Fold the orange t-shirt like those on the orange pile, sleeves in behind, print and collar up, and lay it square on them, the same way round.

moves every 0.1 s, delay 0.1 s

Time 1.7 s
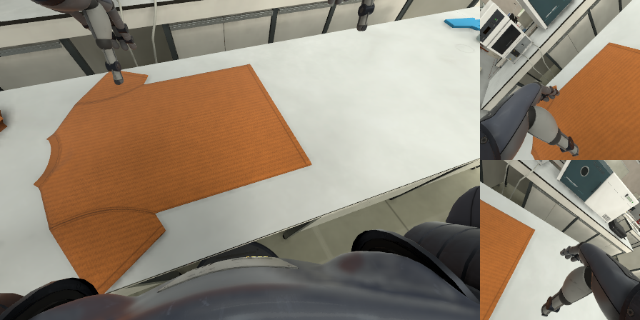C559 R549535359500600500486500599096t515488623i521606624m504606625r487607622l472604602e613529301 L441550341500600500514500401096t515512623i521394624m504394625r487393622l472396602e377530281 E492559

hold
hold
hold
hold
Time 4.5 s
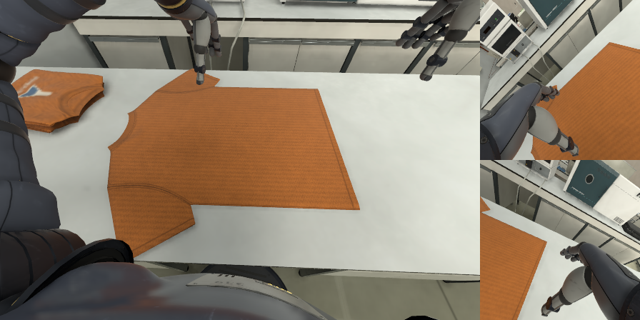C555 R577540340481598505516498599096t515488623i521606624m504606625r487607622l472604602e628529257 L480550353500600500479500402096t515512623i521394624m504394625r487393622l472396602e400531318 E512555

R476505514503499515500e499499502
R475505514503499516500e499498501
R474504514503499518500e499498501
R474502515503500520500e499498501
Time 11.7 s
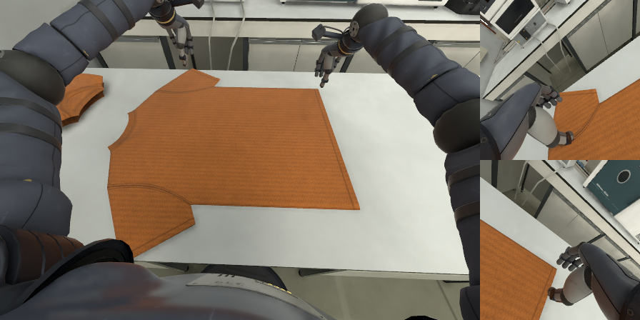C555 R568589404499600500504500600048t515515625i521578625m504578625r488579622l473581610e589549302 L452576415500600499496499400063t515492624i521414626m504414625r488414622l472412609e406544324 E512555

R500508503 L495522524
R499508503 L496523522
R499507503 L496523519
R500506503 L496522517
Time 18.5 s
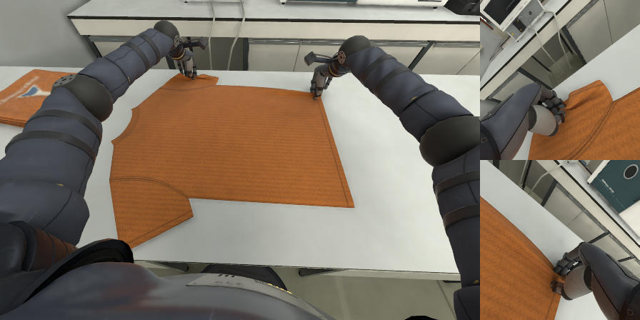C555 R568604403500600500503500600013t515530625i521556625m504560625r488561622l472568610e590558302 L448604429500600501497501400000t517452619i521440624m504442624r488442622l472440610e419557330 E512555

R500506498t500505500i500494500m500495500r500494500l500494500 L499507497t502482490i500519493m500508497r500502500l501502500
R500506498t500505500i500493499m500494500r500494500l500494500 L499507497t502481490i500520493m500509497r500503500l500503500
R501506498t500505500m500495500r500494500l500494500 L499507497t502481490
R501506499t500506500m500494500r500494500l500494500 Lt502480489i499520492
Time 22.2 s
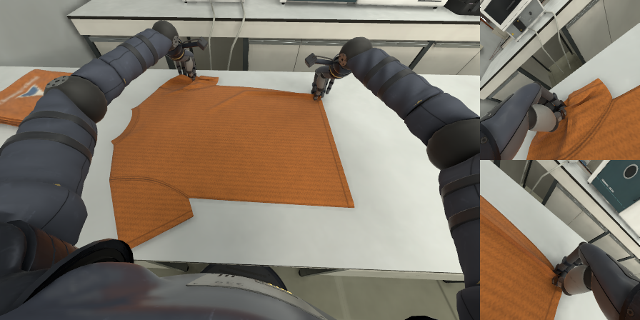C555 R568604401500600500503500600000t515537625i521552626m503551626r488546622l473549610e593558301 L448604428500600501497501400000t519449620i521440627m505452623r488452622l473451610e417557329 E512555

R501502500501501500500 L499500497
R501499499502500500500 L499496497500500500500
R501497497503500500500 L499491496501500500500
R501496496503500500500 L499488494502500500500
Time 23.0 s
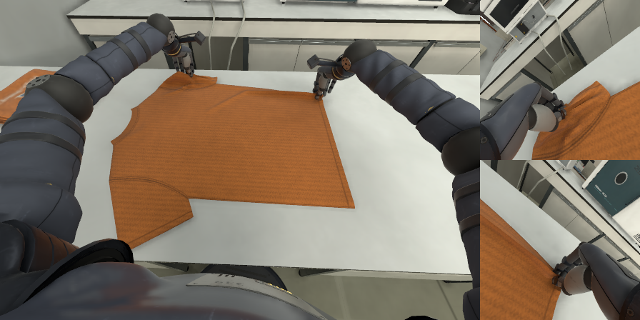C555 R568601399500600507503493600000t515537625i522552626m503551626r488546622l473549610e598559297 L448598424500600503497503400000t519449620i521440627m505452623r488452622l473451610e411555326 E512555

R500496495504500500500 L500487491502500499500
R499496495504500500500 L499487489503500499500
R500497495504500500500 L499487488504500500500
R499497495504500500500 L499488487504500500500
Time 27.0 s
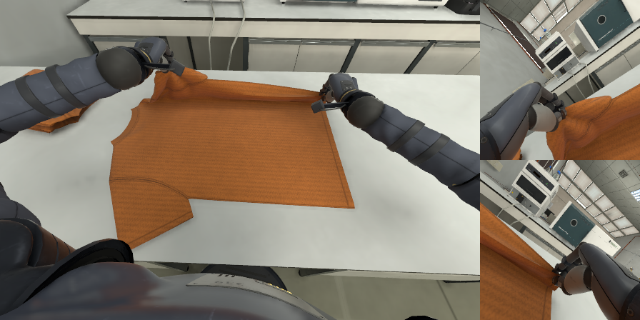C555 R569593386502579561502439579000t515538625i522552626m503551626r488546622l473549610e618573274 L445571386502582557497557418000t520450621i522441627m505453623r488453622l473451610e375554296 E512555

R500500494507500500500 L499503487505500500500
R501501494506500500500 L499502487505500500500
R500501494505500500500 L499502488504500500500
R500500495505500500500 L499502489503500500500
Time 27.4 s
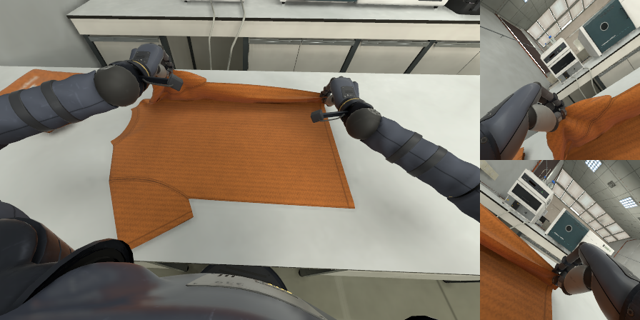C555 R569593383502573568502432573000t515538625i522552626m503551626r488546622l473549610e619577270 L445572381502578563497563422000t520450621i522441627m505453623r488453622l473451610e372554292 E512555

R500500497504500500500 L500502492
R500500499 L500501497501500499500
hold
hold
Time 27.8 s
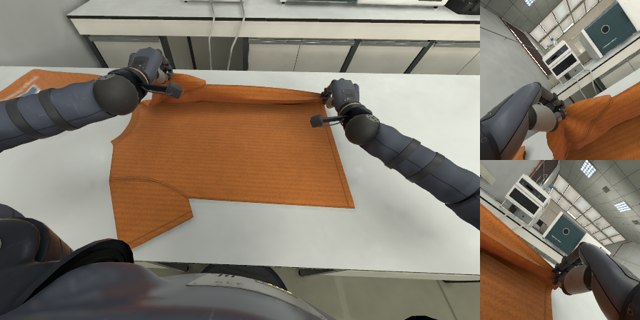C555 R569593383502570571502429570000t515538625i522552626m503551626r488546622l473549610e619579269 L445573378503576565498565424000t520450621i522441627m505453623r488453622l473451610e371554290 E512555

hold
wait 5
R500500499 L500502497
R500501497 L500504493
R501501496 L499506491500500501500
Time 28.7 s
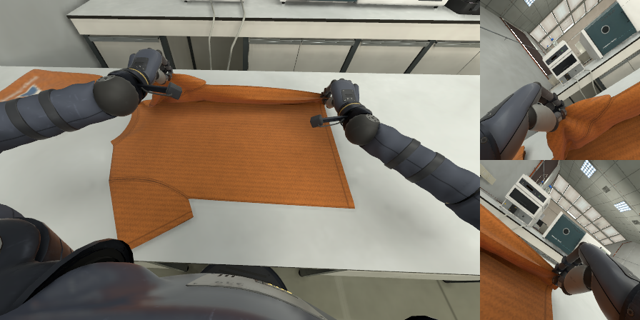C555 R569593382502570571502429570000t515538625i522552626m503551626r488546622l473549610e619579268 L445573378503576565498565424000t520450621i522441627m505453623r488453622l473451610e371555289 E512555

R501501496501500500500 L499506490
R501502496 L500507490
R500503496 L500508490
R500502496501500499500 L500509489
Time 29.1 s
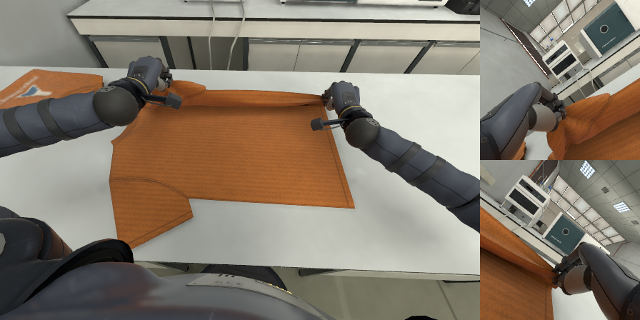C555 R569594381502570572502428570000t515538625i522552626m503551626r488546622l473549610e619580267 L445576373502576565497565424000t520450621i522441627m505453623r488453622l473451610e370555287 E512555

R500502496 L499510488
R501503495501500500500 L499511488
R501503495 L500512489499499500500
R500503495501500500500 L500512489
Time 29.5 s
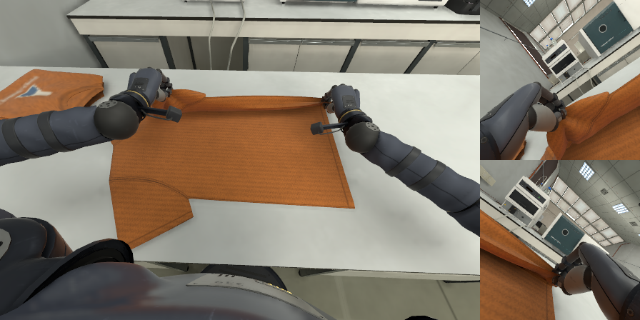C555 R569595379503569572502428569000t515538625i522552626m503551626r488546622l473549610e620581265 L444581368502576565497565424000t520450621i522441627m505453623r488453622l473451610e369555285 E512555

R500503496 L500512489
R500504496501500500500 L499513490499500501500
R500503496 L500513490
R500504496 L500514491499500500500
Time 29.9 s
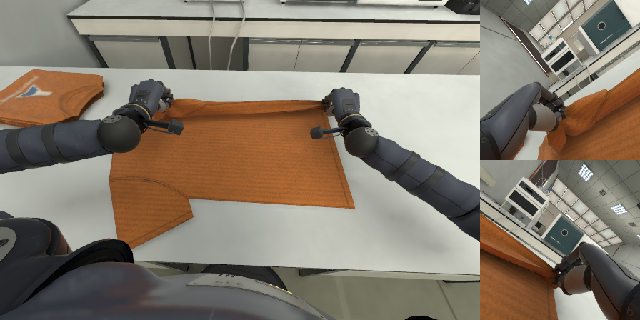C555 R569597377503568573502427568000t515538625i522552626m503551626r488546622l473549610e620582264 L444586364501577564497564423000t520450621i522441627m505453623r488453622l473451610e368555283 E512555

R500504496501500500500 L500514491498500500500
R500504496 L500514492498500500500
R500504496 L499513493
R500503497 L499513494499500500500
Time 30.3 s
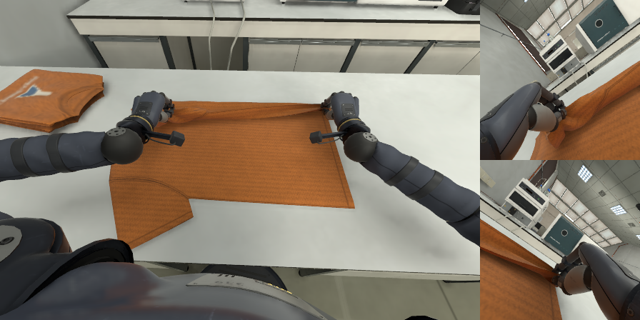C555 R569598375503567574502426567000t515538625i522552626m503551626r488546622l473549610e620584262 L444592360501578562497562422000t520450621i522441627m505453623r488453622l473451610e368556282 E512555

R500503497 L500512495498500500500
R500503497 L500512496498500500500e501499502
R500503498 L500511497498500500500
R500503498 L500509498498500500500
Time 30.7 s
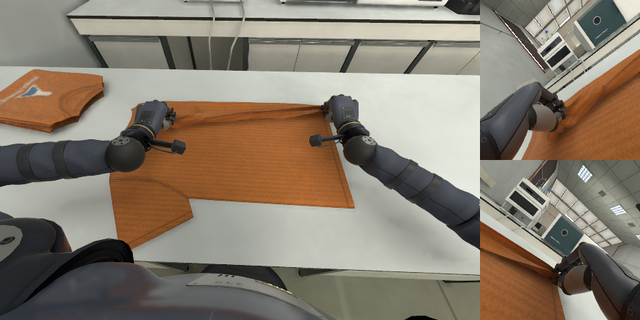C555 R569600374503567574502426567000t515538625i522552626m503551626r488546622l473549610e621585261 L444598358501580560497560420000t520450621i522441627m505453623r488453622l473451610e368557282 E512555

L500509498
R500501499 L500505499499500500500
hold
hold
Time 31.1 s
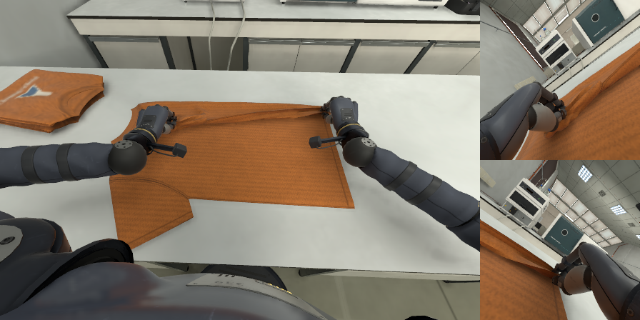C555 R569601374503567574502426567000t515538625i522552626m503551626r488546622l473549610e621585260 L444601358501581558497559419000t520450620i522441627m505453623r488453622l473451610e368557283 E512555

hold
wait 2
R500499500498500500500t505535482i496478489m502490494r500502500l499501500 L500499500499500500500t500479488i497524490m500503498r500499500l499499500
R500499500495500500500t502520491i498490495m501500497r499507500l498507501e503489505 L500499500497500500500t498494496i498513494m499495500r499492501l499495500
R500498500493500501500t500497499i499510501m500510499r499517501l497518501 L500499500496500500500t495515503i498495499m499488501r499484501l499485501
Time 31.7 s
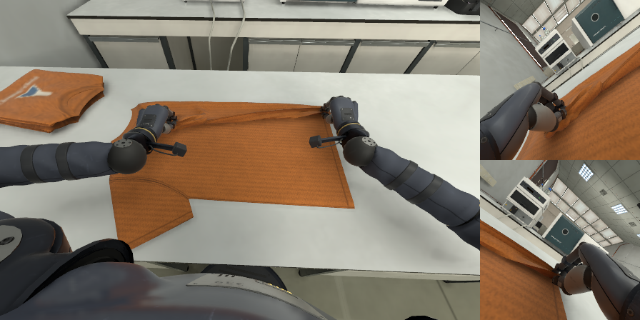C555 R569601374503569572502428569000t515538624i522552626m505552626r488547622l472549610e621584261 L444600358501582558497558418000t521450621i524441627m505453623r488452622l472450610e368557283 E512555

R501498500493500501500t500485500i499516500m499516500r499519501l500518500 L500499500496500500500t494526504i497488499m499482502r500482500l499481500
R501498499493500500500t500483501i498517499m500515500r501513500l501514499 L500499500496500500500t495529504i499490498m500483502r501489499l500487500
R500498499493500500500i499512498r501508499 L500498500496500500500t497519502m500486502r501492499l501491499
R500499499493500500500t500495500i500504499m500504500r501505499l501505499 L500498500497500500500t498511500i500498499m500493501r500494500l501494499
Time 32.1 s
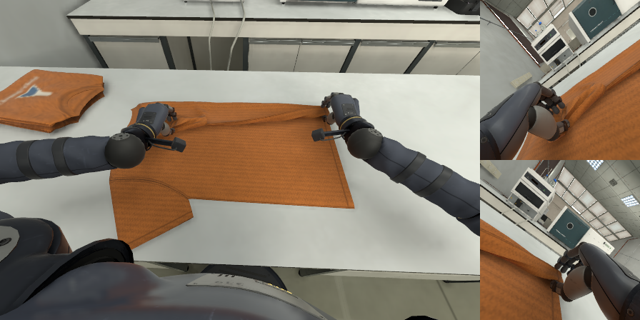C555 R569600373502576565502435576028t515525624i521568626m504568625r487566622l472569610e622579263 L444600357501585552497552415027t515474624i521431625m504435624r488435622l471432610e368556283 E512555

R500499500493500500500t500499500 L500499500497500500500
R500498500493500500500 L500500500496500500500t500502500
R500498500493500501500 L500499500496500500500t501497500i500501501
R500498500493500501500 L500498500496501500500m500501500
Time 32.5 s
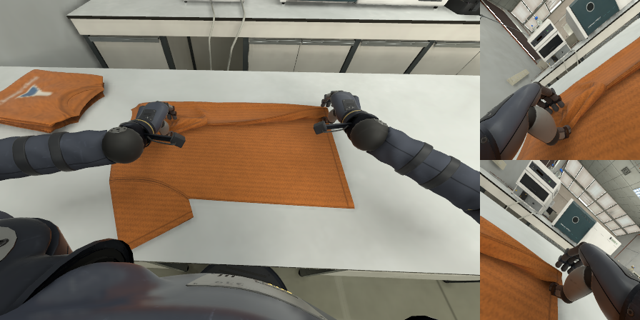C555 R569600373502582557502443582032t515523624i521570625m504570625r488570622l472572609e622575265 L444600357501588548497548412036t514481624i521430625m504429625r488429622l472427609e368556283 E512555

R500499500494500500500 L500498500496500500500t501496500
R500499500496500500500 Lt500498500
hold
hold
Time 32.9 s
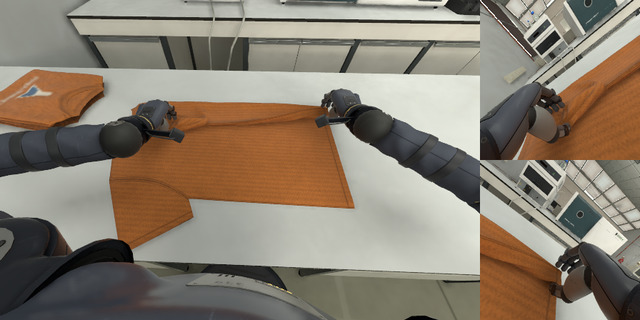C555 R569600373501586550503450586032t515523624i521570625m504570625r488570622l472572609e622573267 L444599357501590544497544410031t515477624i521430626m504430625r487429622l472427609e368555283 E512555

hold
R499499501498500500500 L500498500499501500500
R499498502495500500500 L500496501498501500500
R499497503493500500500 L500494502497500501500
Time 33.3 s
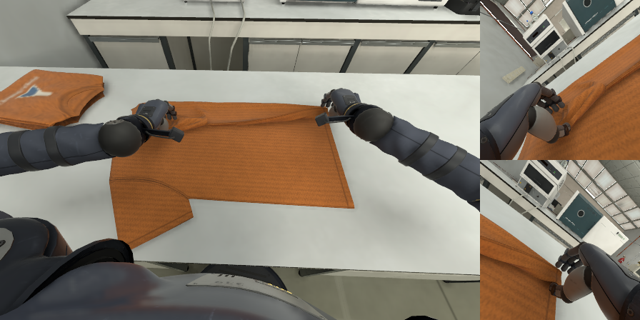C555 R569600373501587548503452587032t515523624i521570625m504570625r488570622l472572609e622572268 L444599357502590543497543410031t515477624i521430626m504430625r487429622l472427609e368555283 E512555

R499497504493500500500 L500494501497500501500
R499498504492500500500 L500493501497500500500
R499497504491500501500 L500492502496500500500
R498497504491500501500e496485512 L499492502495500500500
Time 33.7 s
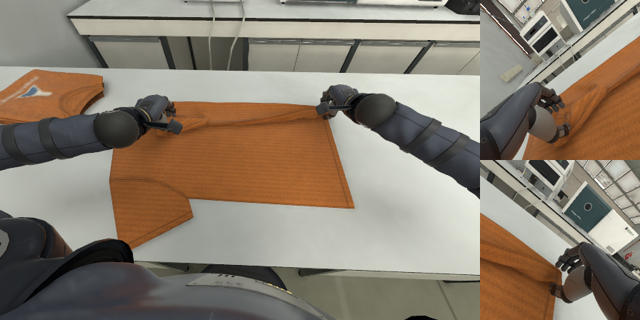C555 R568599374501592538503462592032t515523624i521570625m504570625r488570622l472572609e621569272 L444596358501592539497539408031t515476624i521430626m504430625r487429622l472427609e368554283 E512555

R499498505490500500500e494485514 L500492502496500500500
R499498505489500500500e492490514 L500491502496500500500
R499498505489500500500e491491514 L500490502495500500500
R499498504489500500500 L500490501495500500500
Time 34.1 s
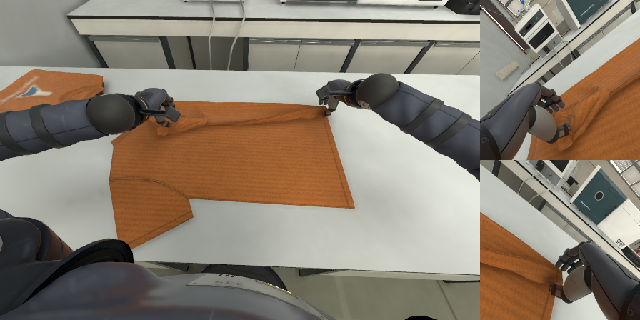C555 R568598376500597523503477597032t515523624i521570625m504570625r488570622l472572609e618563277 L444592358501595532497532405031t515476624i521430626m504430625r487429622l472427609e369553285 E512555

R499498504489500500500 L500490501495500501500
R499499504489500501500 L499491502495500501500
R500499504489500501500 L500491503495500500500
R499500503489500500500 L500491502495500500500
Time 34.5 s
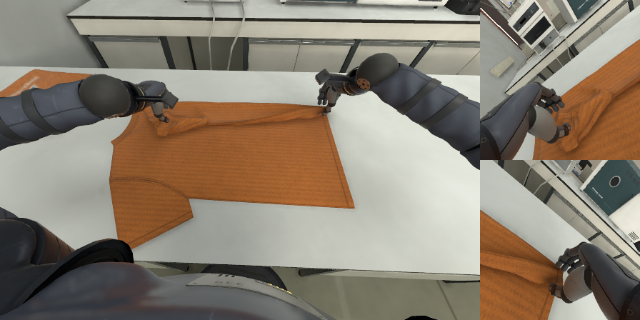C555 R567598377500600507503493600032t515523624i521570625m504570625r488570622l472573609e614560283 L444589359500597525496525403031t515476624i521430626m504430625r487429622l472427609e369552287 E512555

R499500503489500500500 L500490502495500500500
R500501503490500500500 L500491501495500500500
R500500503490500500500 L500491502495500500500
R499501503491500500500 L500491502496500500500
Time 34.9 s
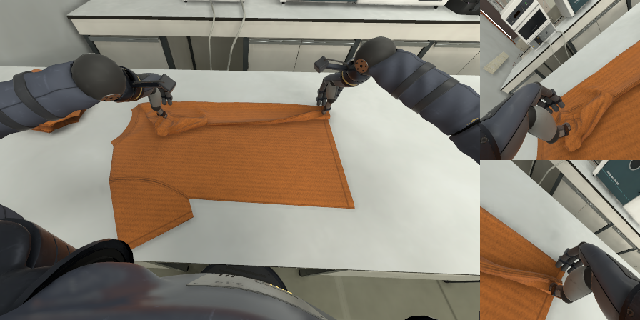C555 R567598378499600491503509600032t515523624i521570625m504570625r488570622l472573609e609557288 L444585359501598518496518402031t515476624i521430626m504430625r487429622l472427609e371552289 E512555

R500502503491500500500 L500492501496500500500
R500502502492500500500 L500493501496500501500
R500502501494500500500 L500493501497500501500
R500504500496500500500 L500494501497500500500
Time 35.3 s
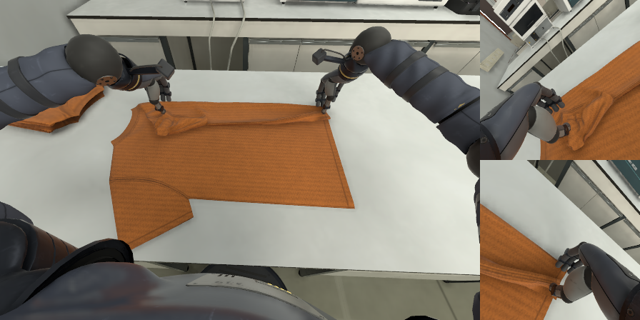C555 R567599378499598479503521598032t515523624i521570625m504570625r488570622l472573609e604556293 L444582360500599512496512401031t515476624i521430626m504430625r487429622l472427609e372551291 E512555

R501506500 L500495501
R500505500 L500497500499500500500
hold
L500500500
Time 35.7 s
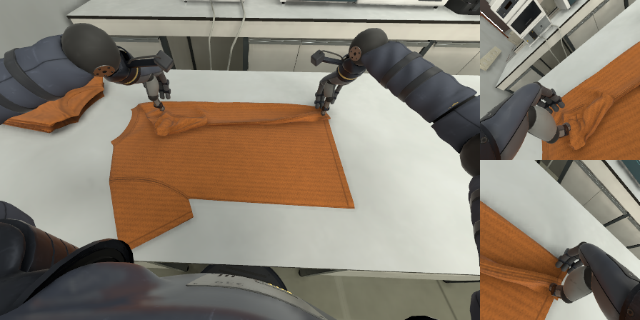C555 R567601378499597475503525597032t515523624i521570625m504570625r488570622l472573609e602556294 L444580360500600509496509400031t515476624i521430626m504430625r487429622l472427609e373550293 E512555

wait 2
R500499498499500500500
R499499496497501500500
R499498494496501500500
R499498493496500500500
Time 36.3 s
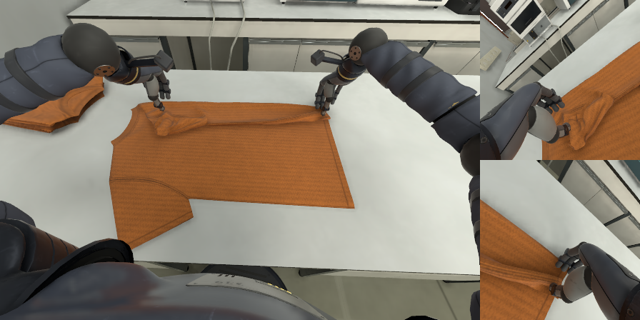C555 R567601378499597475503526597032t515523624i521570625m504570625r488570622l472573609e602556294 L444580360500600509496509400031t515476624i521430626m504430625r487429622l472427609e373550293 E512555

R499498493495500501500
R499498492495500501500
R499499491497500500500
R500500490
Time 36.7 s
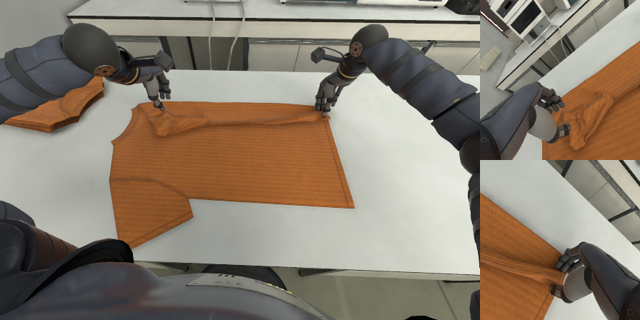C555 R566600374498594467503533594032t515523624i521570625m504570625r488570622l472572609e601555295 L444580360500600509496509400031t515476624i521430626m504430625r487429622l472427609e373550293 E512555

R500501489
R500500489
R500500489e509497493
R499500488
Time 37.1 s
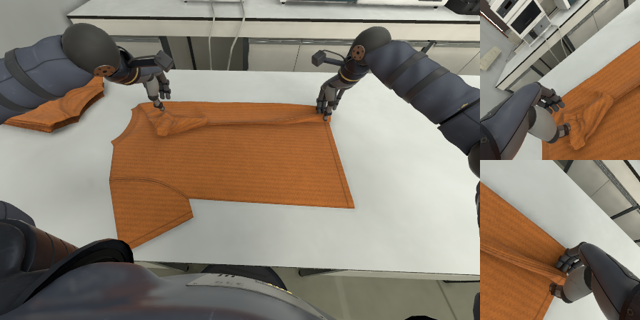C555 R566600369499594467504533594032t515523624i521570625m504570625r488570622l472572609e604556292 L444580360500600509496509400031t515476624i521430626m504430625r487429622l472427609e373550293 E512555

R500500488
R500500488
R500500489
R499500489
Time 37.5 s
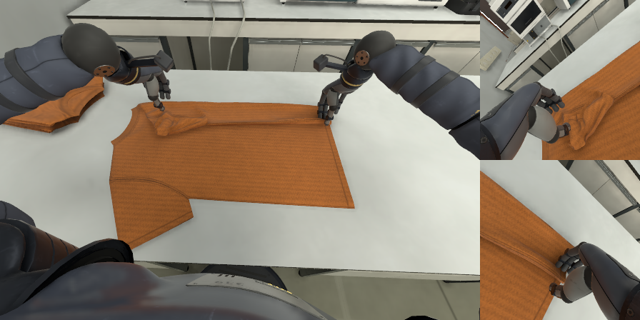C555 R566600364499594467504533594032t515523624i521570625m504570625r488570622l472573609e608555289 L444580360500600509496509400031t515476624i521430626m504430625r487429622l472427609e373550293 E512555

R500500489
R500500490
R500501491
R500501491
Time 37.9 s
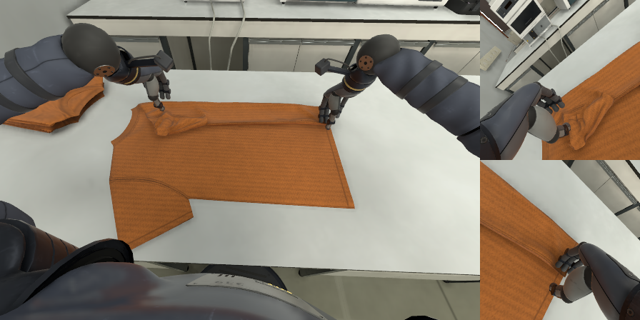C555 R566600360499594467504533594032t515523624i521570625m504570625r488570622l472573609e611556287 L444580360500600509496509400031t515476624i521430626m504430625r487429622l472427609e373550293 E512555

R499499492
R499498493
R500497494
R500497495
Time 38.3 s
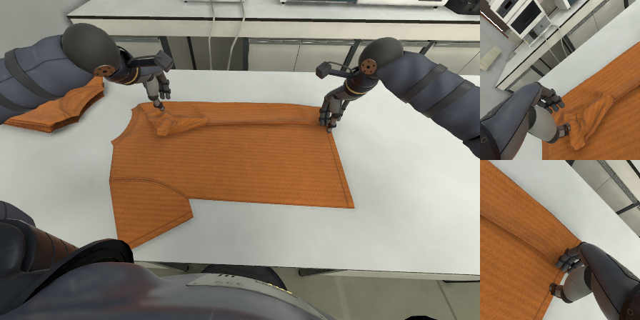C555 R566600356499594467504533594032t515523624i521570625m504570625r488570622l472573609e613556285 L444580360500600509496509400031t515476624i521430626m504430625r487429622l472427609e373550293 E512555

R500498497
hold
hold
hold
R500499499 L500501502498500500500
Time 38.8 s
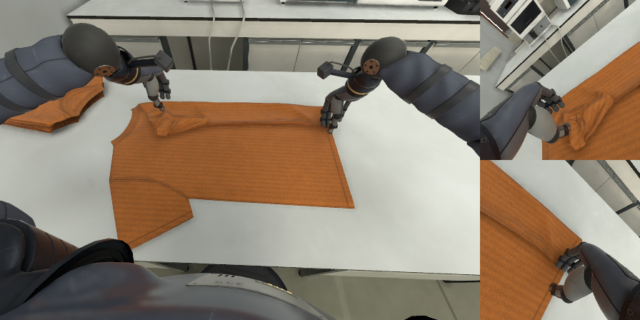C555 R566599355499594466504534594032t515523624i521570625m504570625r488570622l472573609e614556284 L444580360500600509496509400031t515476624i521430626m504430625r487429622l472427609e373550293 E512555

R500498499 L500502503496500500500
R500497499501500500500 L500503505495500500500
R500497499502500500500 L499504505494500500500
R500496499 L499505505493500500500
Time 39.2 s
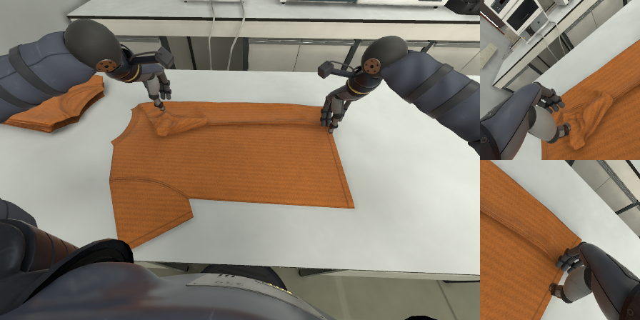C555 R566599355499594467504533594032t515523624i521570625m504570625r488570622l472573609e614556284 L444581361500600504496504400031t515476624i521430626m504430625r487429622l472427609e374550295 E512555

R501496499501500500500 L499505505493500500500
R501496499502500500500 L500506506493500501500e505497509
R500496498 L499507507493500501500
R500496498502500500500 L499507506492500500500
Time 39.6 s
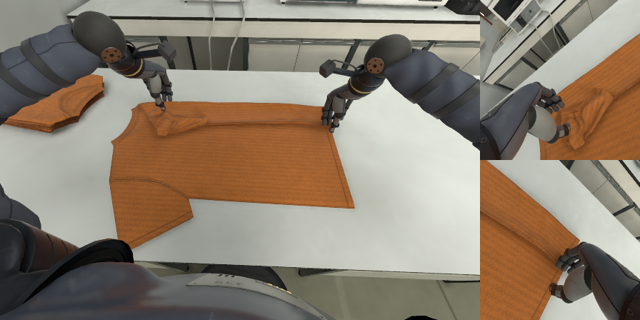C555 R566597354499595469504531595032t515523624i521570625m504570625r488570622l472573609e615555283 L443583363500600493496493400031t515476624i521430626m504430625r487429622l472427609e376550298 E512555

R500496498502500500500 L499508505491499500500
R500495499502500500500 L500509505491499501500
R500495499 L500510505491500501500
R501496498502500500500 L500511504491500500500
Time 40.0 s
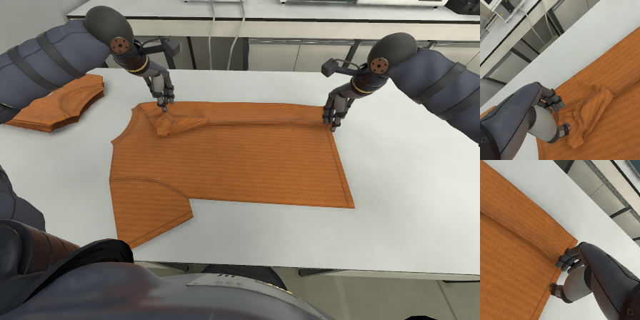C555 R566595354499596472504528596032t515523624i521570625m504570625r488570622l472572609e616555282 L443587365499598481497481402031t515476624i521430626m504430625r487429622l472427609e379550302 E512555

R500496498 L500512503491500500500
R500495498502499500500 L500512502493500500500
R500495498502499500500 L500513502495500500500
R500495498502500500500 L500515501497500500500
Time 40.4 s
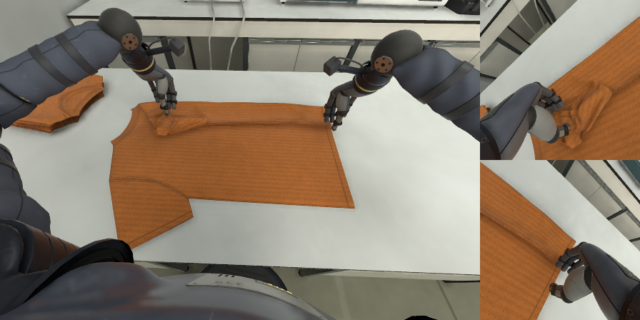C555 R566593353499597474504526597032t515523624i521570625m504570625r488570622l472573609e617554281 L443591366499595469497469405031t515476624i521430626m504430625r487429622l472427609e382552306 E512555

R500495498502500500500 L500516500
R500495498502500500500 L500514499
R500495498502500500500 L500510498
R501495498502500500500 L500506493
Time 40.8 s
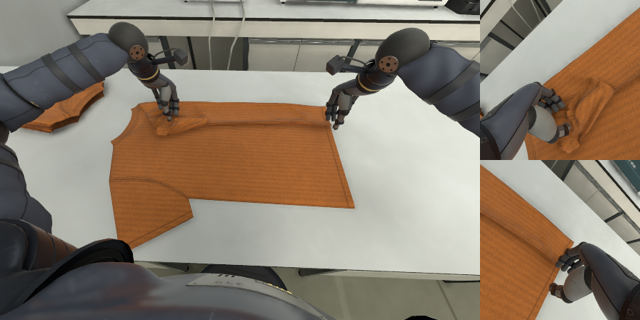C555 R566591352499597478503522597032t515523624i521570625m504570625r488570622l472573609e618554279 L443598366499594465497465406031t515476624i521430626m504430625r487429622l472427609e382554306 E512555

R501495498502500500500 L499504488
R500495498502500500500 L499502486
R499496498502500500500 L499500486
R500496499502500500500 L500499487
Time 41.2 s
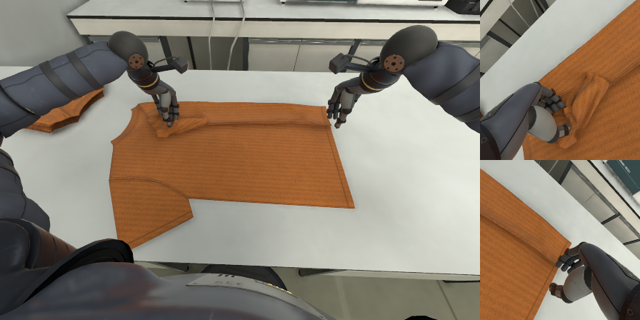C555 R566589352499598481503519598032t515523624i521570625m504570625r488570622l472573609e619553278 L443600362499594466497466406031t515476624i521430626m504430625r487429622l472427609e380554304 E512555

R500496499502500500500 L500500488
R500496499 L500500489
R501497498501500500500 L499500489
R501497498502500500500 L499500490
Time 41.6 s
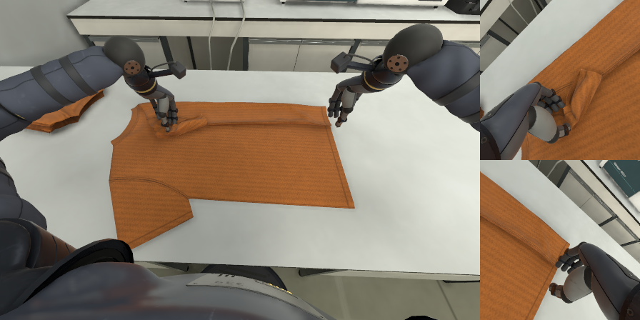C555 R566587352499599483503517599032t515523624i521570625m504570625r488570622l472573609e620553277 L443600357499594466497466406031t515476624i521430626m504430625r487429622l472427609e378554301 E512555

R500497499 L500500490
R500497499501500500500 L500499492
L500500493
R500499500
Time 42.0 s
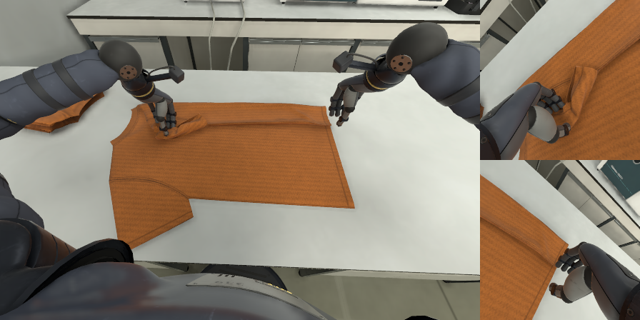C555 R566586351499599485503515599032t515523624i521570625m504570625r488570622l472572609e620553277 L442600353499594466497466406031t515476624i521430626m504430625r487429622l472427609e377554299 E512555

R500499500
hold
hold
L500499497
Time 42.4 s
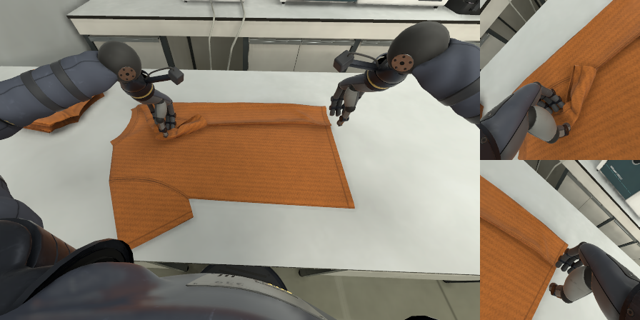C555 R566586351499599486503514599032t515523624i521570625m504570625r488570622l472573609e620552276 L442600352499594466497466406031t515476624i521430626m504430625r487429622l472427609e376554298 E512555

L501499494
L502499492
L502500491
L502500489
